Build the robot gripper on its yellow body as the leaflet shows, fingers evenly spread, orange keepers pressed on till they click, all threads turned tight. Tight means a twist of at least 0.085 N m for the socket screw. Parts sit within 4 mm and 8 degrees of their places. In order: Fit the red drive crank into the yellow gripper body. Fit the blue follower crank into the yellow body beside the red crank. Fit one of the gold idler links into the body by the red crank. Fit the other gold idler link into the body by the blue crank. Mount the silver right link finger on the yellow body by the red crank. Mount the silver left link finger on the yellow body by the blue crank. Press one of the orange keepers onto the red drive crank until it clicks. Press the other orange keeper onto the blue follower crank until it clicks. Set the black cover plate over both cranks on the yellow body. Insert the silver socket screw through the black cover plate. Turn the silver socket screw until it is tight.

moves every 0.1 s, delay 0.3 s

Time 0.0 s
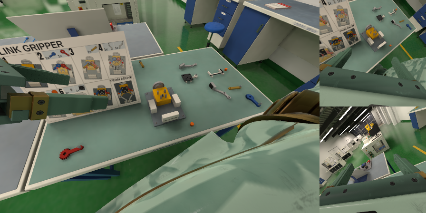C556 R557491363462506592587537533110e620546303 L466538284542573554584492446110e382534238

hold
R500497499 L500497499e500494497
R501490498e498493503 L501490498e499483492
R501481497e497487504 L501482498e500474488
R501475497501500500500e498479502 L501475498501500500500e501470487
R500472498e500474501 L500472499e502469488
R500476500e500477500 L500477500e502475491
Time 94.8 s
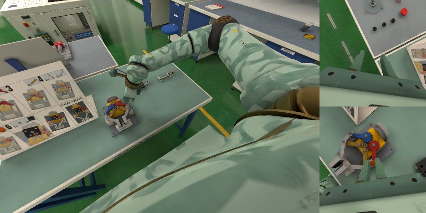C556 R456611335454589497495500600015e549538343 L345578202455589505511500599044e405541137

R501504500
R500505500
R500504500
R500504500
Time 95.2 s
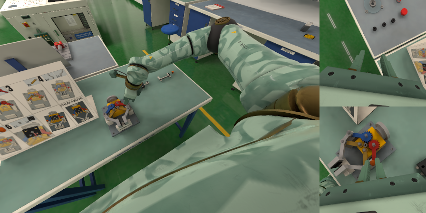C556 R456613335454589497495500600015e549539343 L345578202455589505511500599044e405541137

hold
hold
hold
R500506500
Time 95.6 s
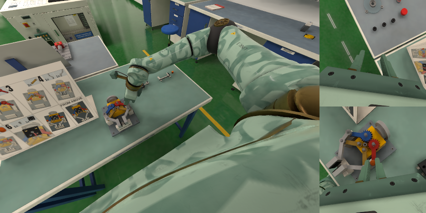C556 R456614335454589497495500600015e548540343 L345578202455589505511500599044e405541138

R500508500
R500510500
R500511500
R500511500
R500512500499500499500
hold
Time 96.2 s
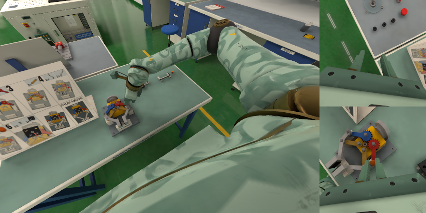C556 R456614335453588498495500600015e548541343 L345578202455589505511500599044e404541138

hold
R500507500
R500503500
R500499500
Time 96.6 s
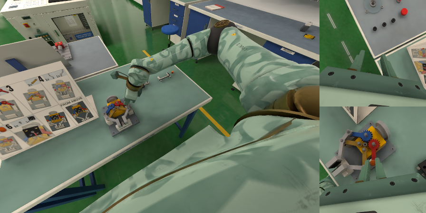C556 R456614336453588497495500600015e549541344 L345578202455589505511500599044e404541138

R500497500
R500496500
hold
hold
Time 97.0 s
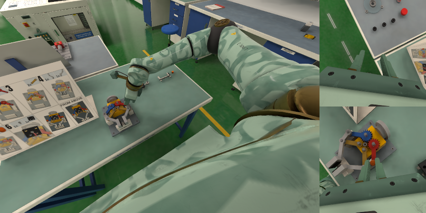C556 R456614335454589497495501600015e549540343 L345578202455589505511500599044e405541137

hold
R500501500
R500503500500500500510
R500503500500500500509
hold
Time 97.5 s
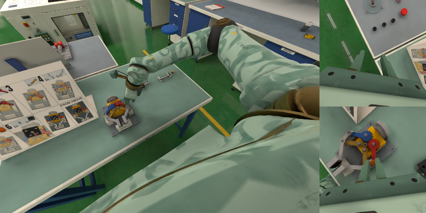C556 R456613335454589497495501600015e549540343 L345578202455589505511500599044e405541137

hold
hold
hold
R500496500
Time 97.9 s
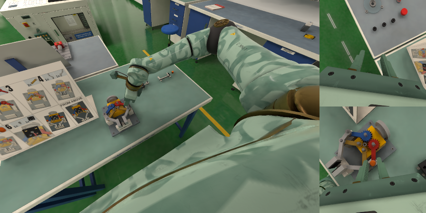C556 R456614335454589497495501600024e549541343 L345578202455589505511500599044e405541137

R500491500
R501485499
R502482501
R509485510500503499500
R517489521501506498500
R528494533502511497500
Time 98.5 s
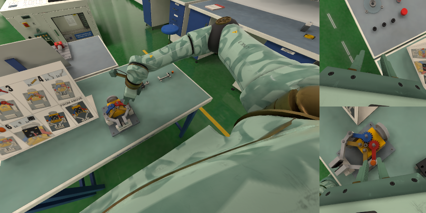C556 R456610335454589497495501600024e549539343 L345578202455589505511500599044e405541137

R535496542504515496520e526490499
R537498544506518496500e522490498
R535499542508519495500e519491497
R533499540509521495500e515493497
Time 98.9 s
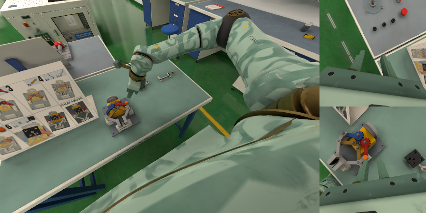C556 R464605344456590503504499600024e556535343 L345578202455589505511500599044e405541137

R533500539508521497500e514495497
R535501542506522498500
R537500545504524499500
R539500546501524502500
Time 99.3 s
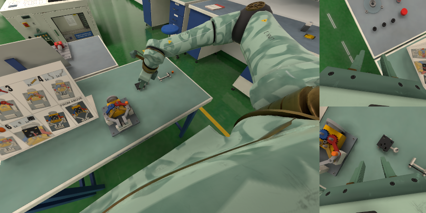C556 R479605362466591523532488594044e565531342 L345578202455589505511500599044e405541137

R539500547499523505500
R539500547498523507500
R539500547498522507500
R538504546499520507500
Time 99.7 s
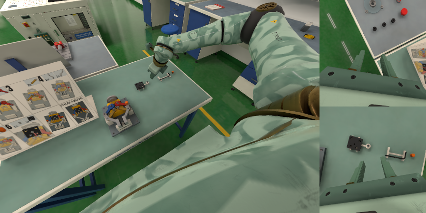C556 R495605381477590538562484577044e573532340 L345578202455589505511500599044e405541137

R537509544501518508500
R534520541503516507500e501513500
R529530535504514505500
R518531522504511503500
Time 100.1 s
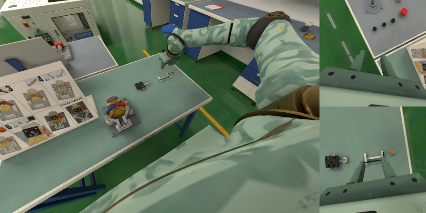C556 R513606402480589542585494553044e579536339 L345578202455589505511500599044e405541137

R507526509503507502500
R501515502
hold
hold
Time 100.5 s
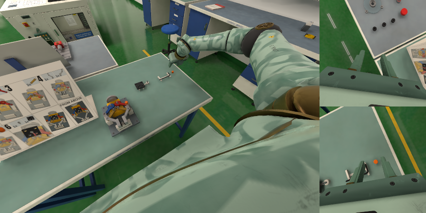C556 R525616416483585549594500533044e578542338 L345577201455589505511500599044e405541137

R500500499
hold
hold
R500509500500500501484
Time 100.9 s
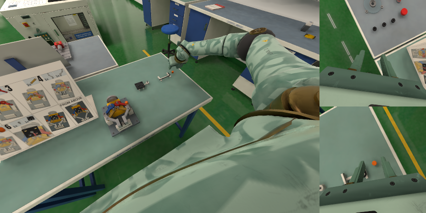C556 R526620417484584551595500531044e577544339 L345577201455589505511500599044e405541137

R501517500
R500519500
R500515500
R500510499
R500505500
